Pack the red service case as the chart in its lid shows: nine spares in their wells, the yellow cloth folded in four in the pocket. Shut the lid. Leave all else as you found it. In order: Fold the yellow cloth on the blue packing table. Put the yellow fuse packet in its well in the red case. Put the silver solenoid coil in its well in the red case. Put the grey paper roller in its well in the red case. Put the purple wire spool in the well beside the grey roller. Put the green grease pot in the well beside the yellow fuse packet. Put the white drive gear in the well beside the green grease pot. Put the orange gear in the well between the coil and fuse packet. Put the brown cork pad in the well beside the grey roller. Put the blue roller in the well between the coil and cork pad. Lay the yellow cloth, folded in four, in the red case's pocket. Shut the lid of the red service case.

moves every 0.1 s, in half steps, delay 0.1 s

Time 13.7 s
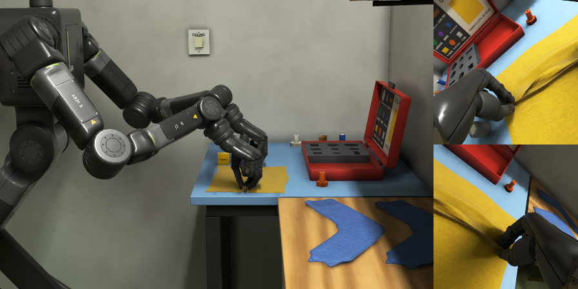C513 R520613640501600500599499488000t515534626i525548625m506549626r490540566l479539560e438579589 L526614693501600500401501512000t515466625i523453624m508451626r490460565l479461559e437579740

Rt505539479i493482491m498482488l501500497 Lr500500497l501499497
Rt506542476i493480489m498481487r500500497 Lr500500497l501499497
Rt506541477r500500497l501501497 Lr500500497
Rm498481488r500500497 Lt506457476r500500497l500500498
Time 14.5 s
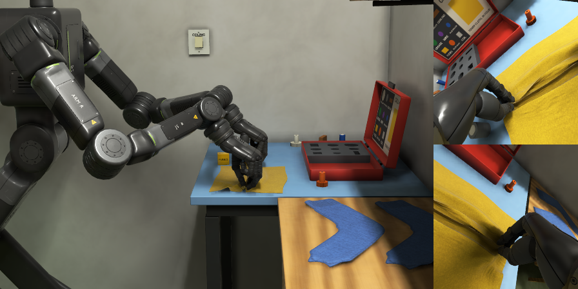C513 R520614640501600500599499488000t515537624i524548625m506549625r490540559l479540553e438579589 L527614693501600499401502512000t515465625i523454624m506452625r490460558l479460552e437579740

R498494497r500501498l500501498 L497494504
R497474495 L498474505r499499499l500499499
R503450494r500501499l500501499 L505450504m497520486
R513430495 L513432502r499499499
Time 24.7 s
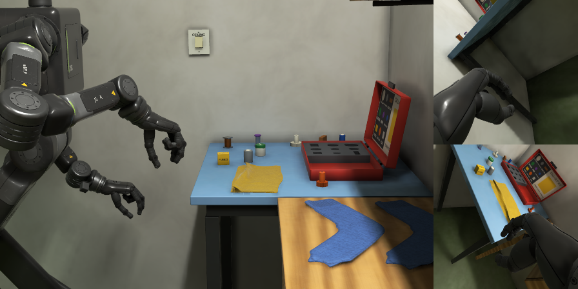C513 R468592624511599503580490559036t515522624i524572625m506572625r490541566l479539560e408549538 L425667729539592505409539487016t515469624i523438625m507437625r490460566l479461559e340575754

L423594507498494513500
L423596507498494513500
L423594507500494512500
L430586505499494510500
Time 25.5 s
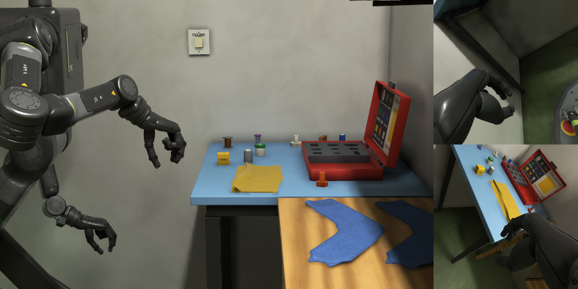C513 R468592624511599503580490559036t515522624i524572625m506572625r490541566l479539560e408549538 L401696731528596506406528481016t515469624i523438625m507437625r490460566l479461559e349584747

hold
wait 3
R504500503
hold
hold
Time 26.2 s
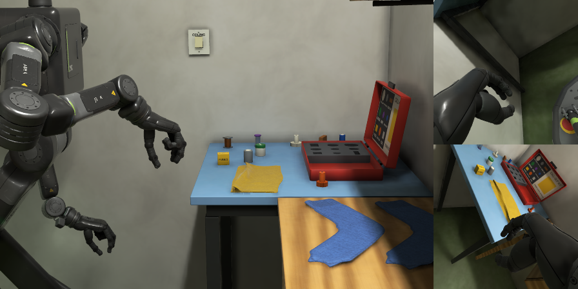C513 R468592624511599503580490559036t515522624i524572625m506572625r490541566l479539560e408549539 L401696731527596506406528481016t515469624i523438625m507437625r490460566l479461559e349584747

R503500501
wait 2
B501500503
B505502512
B511506525
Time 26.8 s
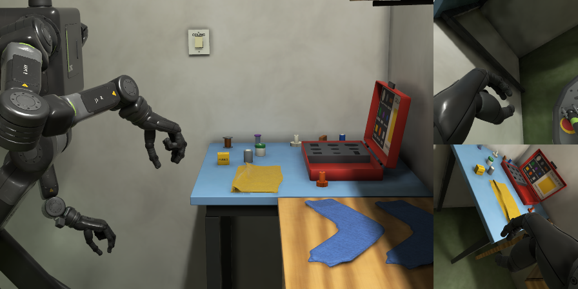C513 R468592625511599503580490560036t515522624i524572625m506572625r490541566l479539560e410549539 L401696731527596506406528480016t515469624i523438625m507437625r490460566l479461559e349584746

B518509539
B524512550
B528515561
B531517570
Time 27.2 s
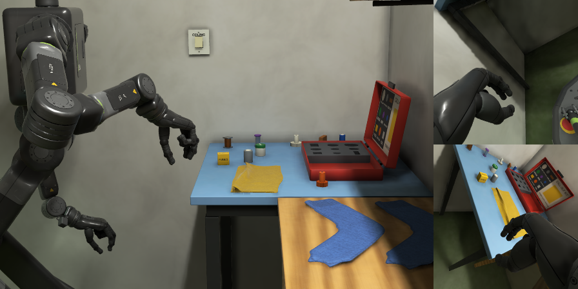C513 R480592639510599504572490568036t515522624i524572625m506572625r490541566l479539560e435550549 L401696737526596509409528469016t515469624i523438625m507437625r490460566l479461559e347584746

R499498503 B534519577
B536519580
B536520582
B535520580
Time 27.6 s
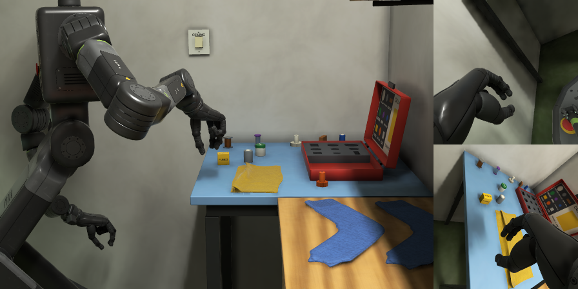C513 R498592669509599506556490582036t515522624i524572625m506572625r490541566l479539560e474549572 L399696747524596515418528450016t515469624i523438625m507437625r490460566l479461559e344584744

B534519576
B532517572
B528515563
B524513553
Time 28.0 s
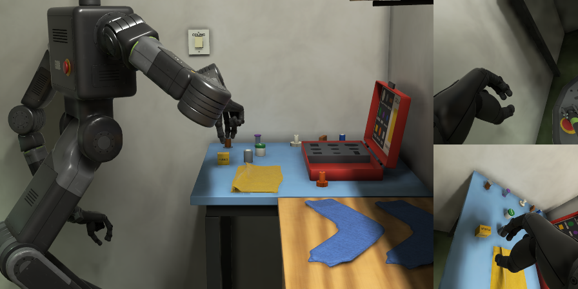C513 R508592701508599508537490592036t515522624i524572625m506572625r490541566l479539560e504549600 L394696757520596519430528434016t515469624i523438625m507437625r490460566l479461559e342584742

B519510541
B513506529
B507503515
hold
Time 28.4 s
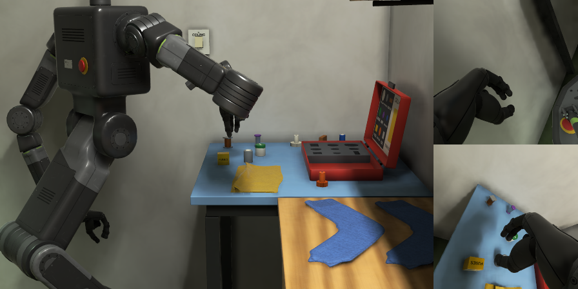C513 R510592719507599508526490596036t515522624i524572625m506572625r490541566l479539560e516549614 L391696761518596521438528427016t515469624i523438625m507437625r490460566l479461559e341584741

hold
hold
hold
hold
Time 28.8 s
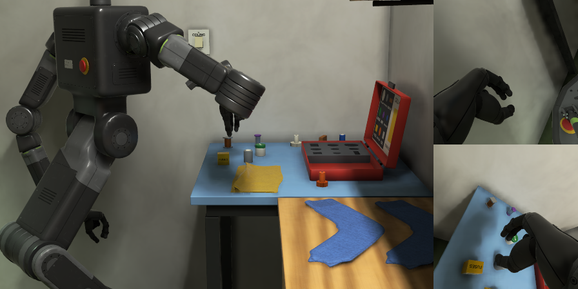C513 R510592718507599509526490596036t515522624i524572625m506572625r490541566l479539560e516549614 L391696761518596522438528427016t515469624i523438625m507437625r490460566l479461559e341584741

R491506489495486503500
R478512473490472506500
R471520461488462507500
R472528463488464507500
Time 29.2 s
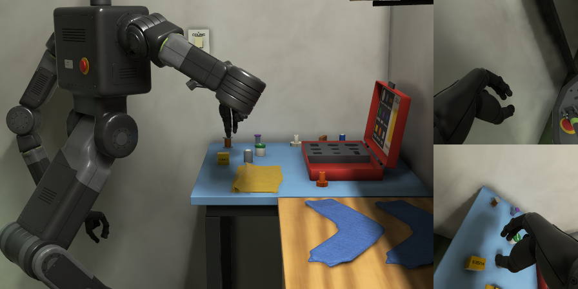C513 R508593715504600505516494599036t515522624i524572625m506572625r490541566l479539560e516544611 L391696761518596521438528427016t515469624i523438625m507437625r490460566l479461559e341584741

R479542471490472506500
R488548484493482504500
R494536494
hold
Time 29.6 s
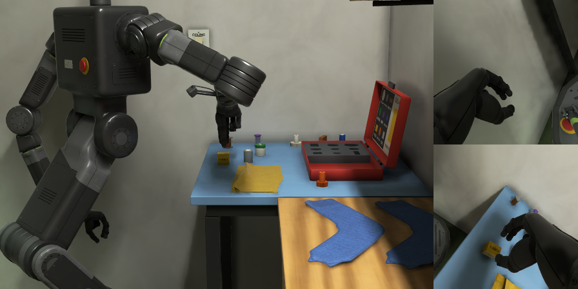C513 R504601709500600500499500600036t515522624i524572625m506572625r490541566l479539560e515542609 L391696761518596521438528427016t515469624i523438625m507437625r490460566l479461559e341584741

hold
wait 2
R501500502
R501506502
R501520502
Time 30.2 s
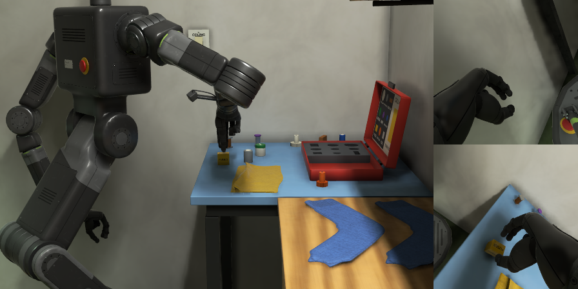C513 R504603709500600500499500600036t515522624i524572625m506572625r490541566l479539560e515542609 L391696761518596521438528427016t515469624i523438625m507437625r490460566l479461559e341584741

R501530502
R501534502
R501528502
hold
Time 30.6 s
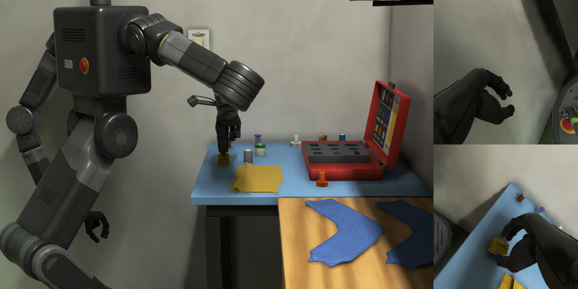C513 R504608709500600500498500600036t515522624i524572625m506572625r490541566l479539560e514545610 L391696761518596521438528427016t515469624i523438625m507437625r490460566l479461559e341584741

hold
hold
Rt500506500i500495500m500495500
hold
Rt500506500i500495500m500495500
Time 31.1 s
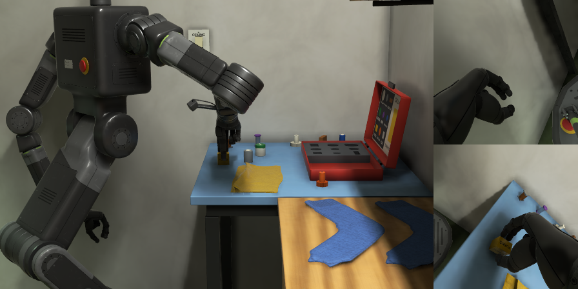C513 R503609709500600500499500600030t515525625i524570625m506570625r490541566l479539560e514546610 L391696761518596521438528427016t515469624i523438625m507437625r490460566l479461559e341584741

Rt500505500i500495500m500495500
Rt500504500i500495500m500495500
Rt500499500i500495500m500497500
R501500502t500504499i500499500m500498499
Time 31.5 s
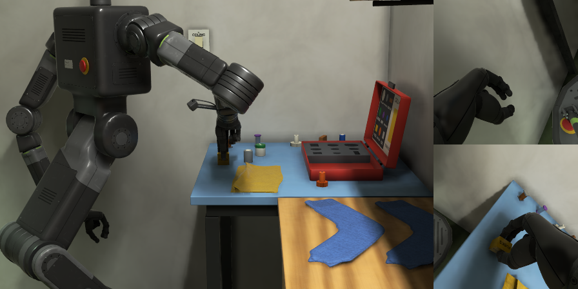C513 R503609709500600500499500600021t515528625i524565626m506565626r490541566l479539560e514546610 L391696761518596521438528427016t515469624i523438625m507437625r490460566l479461559e341584741

Rt501509497i500498499m500497498r500500498l500500498
Rt502514496i499497498m500496498r500500497l501500497
Rt501512497i499496498r500500497
R501482502i499494498m499494498r500500497l501501497
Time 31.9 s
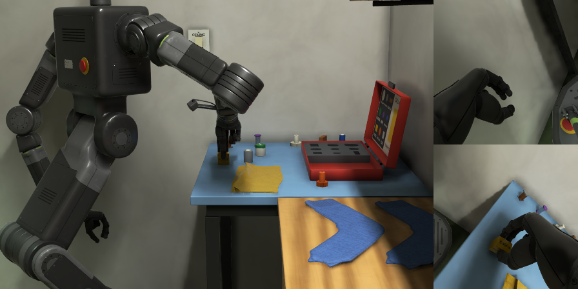C513 R504609709500600500499500600019t515530624i524565625m507565625r490541563l479539557e514546610 L391696761518596521438528427016t515469624i523438625m507437625r490460566l479461559e341584741

R502450503r500500497
R508422507500504500500r500500497l500500498
R517412509500510500500r500500497l500500498
R532428516501520497500
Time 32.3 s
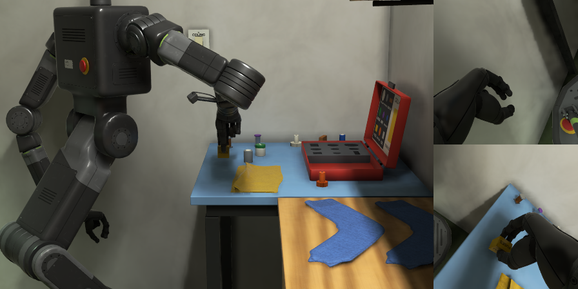C513 R504600710501600500500500600019t515530624i524565625m506564625r490540560l479540554e516541609 L391696761518596521438528427016t515469624i523438625m507437625r490460566l479461559e341584741

R550458524500532496500r500501498l500501498
R562486529501540493500
R568496531501544493500
R568498531501544493500r499501499l500501499
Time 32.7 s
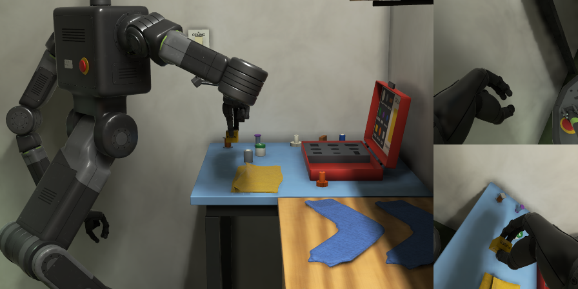C513 R514592714504600500521499598019t515530624i524565625m506564625r490541557l479541552e518544613 L391696761518596521438528427016t515469624i523438625m507437625r490460566l479461559e341584741

R568500531501544493500
R565500530500542491500
R565500530501542490500t500511497r500501499l500500499
R566500532501544490500
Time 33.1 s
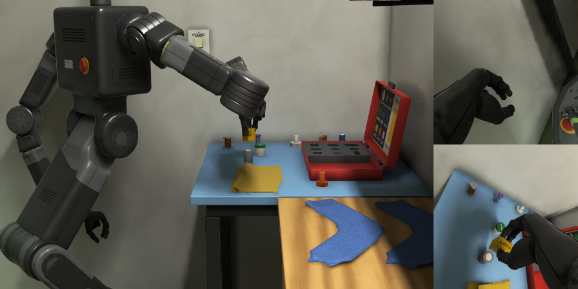C513 R527592719508600499547497588019t515530624i524565625m506564625r490542557l478542551e519553621 L391696761518596521438528427016t515469624i523438625m507437625r490460566l479461559e341584741

R568500531501544490500
R566498532500542491500
R566500532500542491500
R565500530501542493500
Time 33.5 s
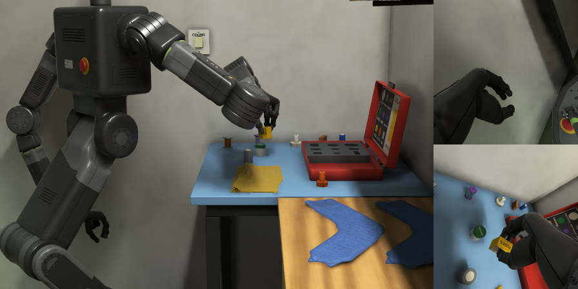C513 R541592725513599496572493569019t515530624i524564625m506564625r490543556l478542551e519561633 L391696761518596521438528427016t515469624i523438625m507437625r490460566l479461559e341584741

R565500530501544493500
R567500529501544493500e509518569
R566500532501544490500
R568498531501542490500
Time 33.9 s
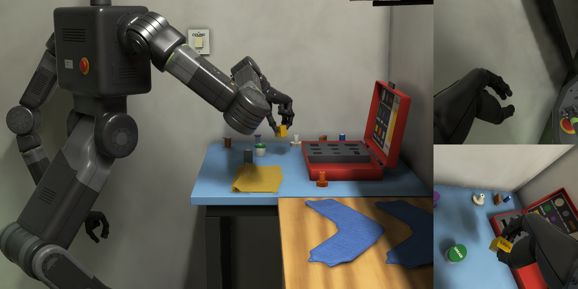C513 R552592730516599493587490548019t515530624i524564625m506564625r490543556l478542551e521565646 L391696761518596521438528427016t515469624i523438625m507437625r490460566l479461559e341584741

R566500532500542491500
R568500531500544491500
R566500532500544491500
R567502529502542492500
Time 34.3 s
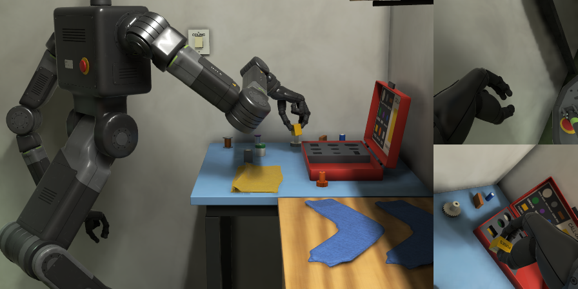C513 R566592736519597488597484518019t515530624i524564625m506564625r490543556l478542551e521567661 L391696761518596521438528427016t515469624i523438625m507437625r490460566l479461559e341584741

R567510529502542492500
R555526524501534493500
R532544516500520496500
R513546507e492506511
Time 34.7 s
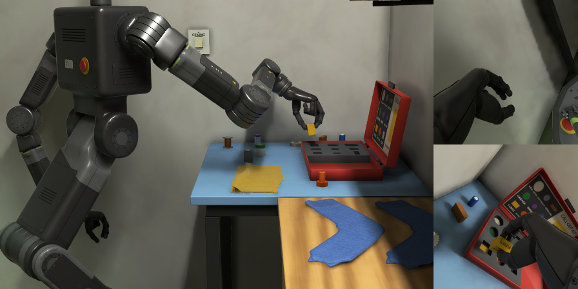C513 R576596740519597484598480496019t515530624i524564625m506564625r490543556l478542551e520566674 L391696761518596521438528427016t515469624i523438625m507437625r490460566l479461559e341584741

hold
R500508500
hold
hold
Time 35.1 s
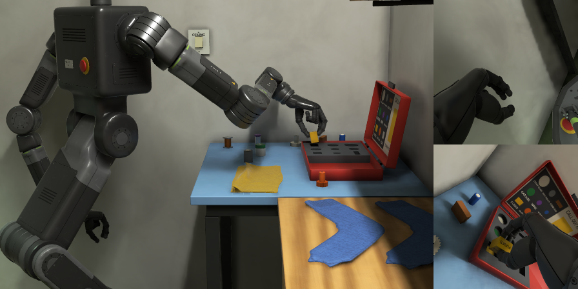C513 R576600740519597484598480496019t515530624i524564625m506564625r490543556l478542551e520567673 L391696761518596521438528427016t515469624i523438625m507437625r490460566l479461559e341584741

R501502502497500499500
R499504503495498498500
R499506503
R501506502
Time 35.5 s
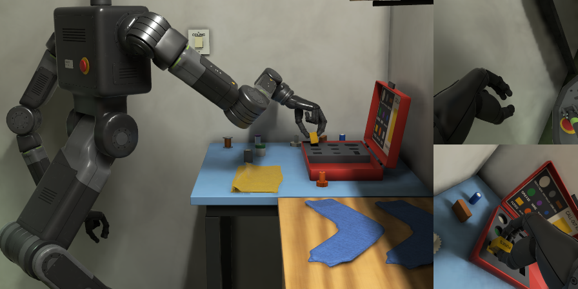C513 R576601740520596482598479497019t515530624i524564625m506564625r490543556l478542551e520567674 L391696761518596521438528427016t515469624i523438625m507437625r490460566l479461559e341584741

R501506502
R499504503
R497504506
R497504506
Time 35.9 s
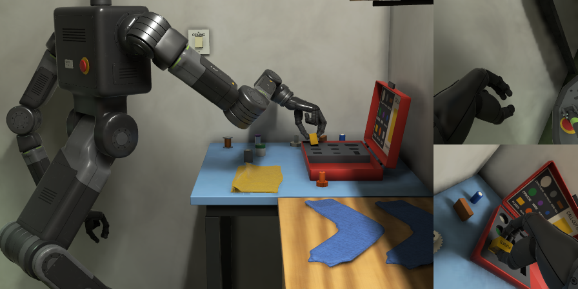C513 R576602741520596482598479497019t515530624i524564625m506564625r490543556l478542551e519567674 L391696761518596521438528427016t515469624i523438625m507437625r490460566l479461559e341584741

R500504504502500503500
R504506500507500508500
R507510496511500515500
R509512492515500519500
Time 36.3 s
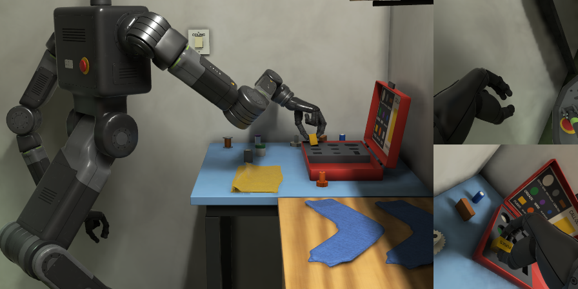C513 R576603741516598485599483497019t514530624i523564625m506564625r490543556l478542551e519568674 L391696761518596521438528427016t515469624i523438625m507437625r490460566l479461559e341584741

R511514491517500522500
R512516493517500522500
R509514495513500518500
R505510497509500511500
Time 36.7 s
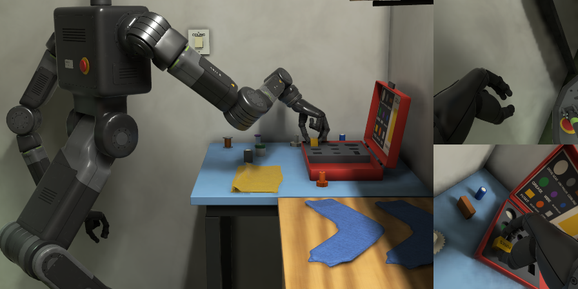C513 R578606740502600496600497495019t514530624i523564625m506564625r490543556l478542551e520568671 L391696761518596521438528427016t515469624i523438625m507437625r490460566l479461559e341584741

hold
hold
R501502502
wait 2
Rt501505499i500497500m500497499
Rt500499500i500499500m500499500
Ri500501500m500501500
Rt500499500i500502500m500502500
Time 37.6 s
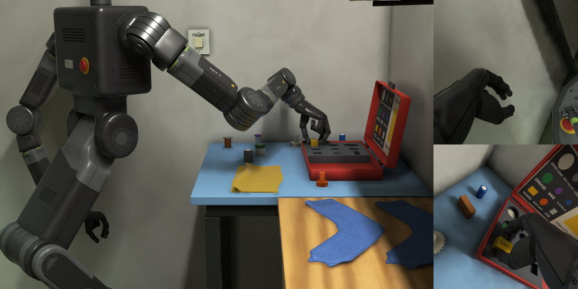C513 R578606739501600497600499496022t514528624i524565625m506565625r490543556l478542551e520568670 L391696761518596521438528427016t515469624i523438625m507437625r490460566l479461559e341584741

Rt500499500i500503500m500503500
Rt500498500
hold
Rt500498500i500499500
R503484501t500494500i500503500m500505500r500499502l500499501
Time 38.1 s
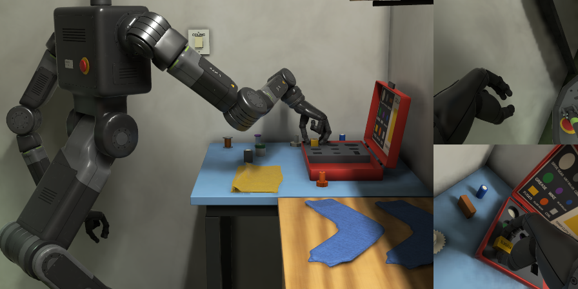C513 R578607740500600497600499496026t514526624i524568625m506568625r490543556l478542551e520568670 L391696761518596521438528427016t515469624i523438625m507437625r490460566l479461559e341584741

R501456502t501494500i500504500r500499504l500499504
R486436508500496500500i500504500l500499503
R457442517500486500500i500503500r500499506l501499505e509490492
R426462528501474502500l501500503
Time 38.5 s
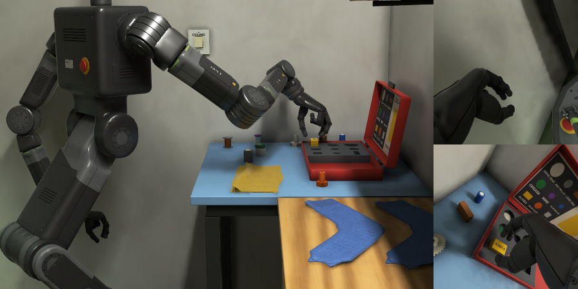C513 R574597741501600498600499499036t515521624i524572625m506573625r490541561l478540555e521566670 L391696761518596521438528427016t515469624i523438625m507437625r490460566l479461559e341584741

R406484537501466502500r500499505l500501503
R396496543501462502500r500500502l500500502
R392500545501462502500r500500502
R391500543501462502500
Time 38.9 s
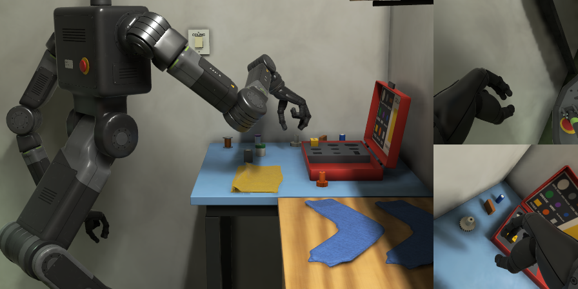C513 R555595748501600498598500522037t515521624i524573625m506573625r490541565l478540558e518570668 L391696761518596521438528427016t515469624i523438625m507437625r490460566l479461559e341584741

R393500542501462502500l501499501
R393502542501462502500e487512510
R392500545501462502500
R394500544501462502500
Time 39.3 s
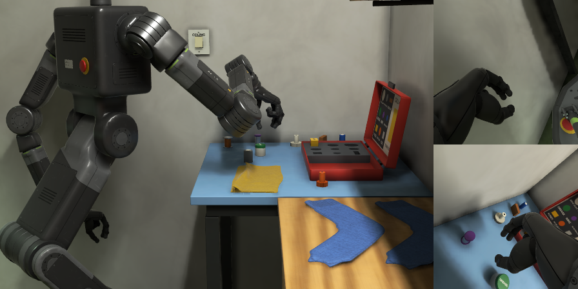C513 R535595756501600499589499546037t515521624i524573625m506573626r490540566l479539559e516573670 L391696761518596521438528427016t515469624i523438625m507437625r490460566l479461559e341584741

R393500542499462503500
R395504541499462503500
R395508541501462502500
R416520534501468502500
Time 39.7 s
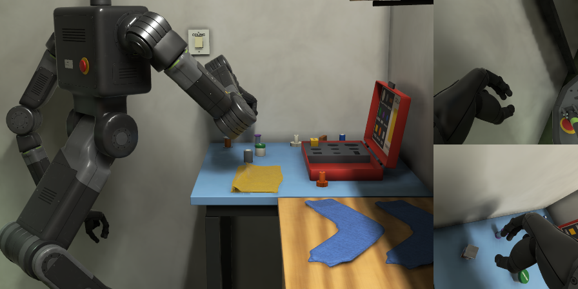C513 R514596764500600499575500566037t515521624i524573625m506573625r490540566l479539559e511576675 L391696761518596521438528427016t515469624i523438625m507437625r490460566l479461559e341584741

R447536523501480502500
R478540510500490500500
R495526503
hold
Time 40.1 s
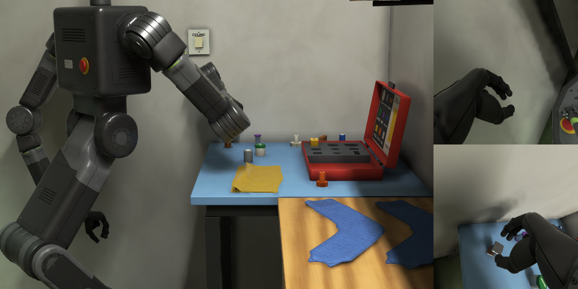C513 R507602767501600500568500573037t515521624i524573625m506573625r490540566l479539559e508578676 L391696761518596521438528427016t515469624i523438625m507437625r490460566l479461559e341584741

hold
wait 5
R503512498
R505526497e502502487
R504536495
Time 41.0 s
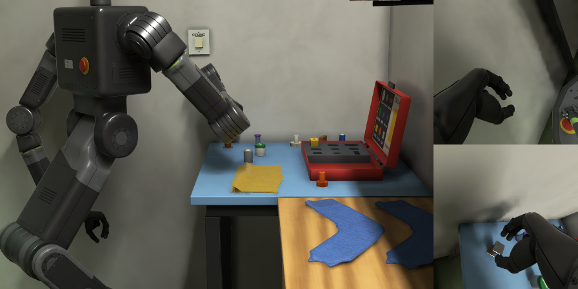C513 R507603766501600500568500573037t515521624i524573625m506573626r490540566l479539559e508578675 L391696761518596521438528427016t515469624i523438625m507437625r490460566l479461559e341584741

R503534498
R502524499501500502500
hold
hold
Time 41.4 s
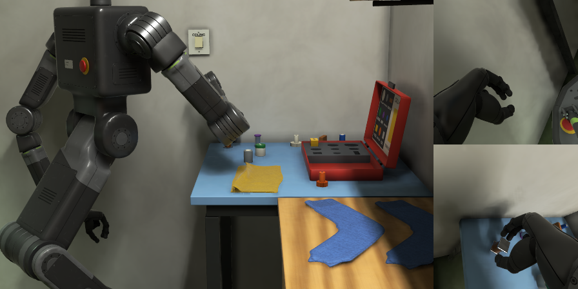C513 R507609766500600500568500573037t515521624i524573625m506573625r490540566l479539559e508579673 L391696761518596521438528427016t515469624i523438625m507437625r490460566l479461559e341584741

Rt500502500i500498500m500497500
Rt500505500i500495500m500495500
Rm500495500
Rt500504500i500495500m500495500
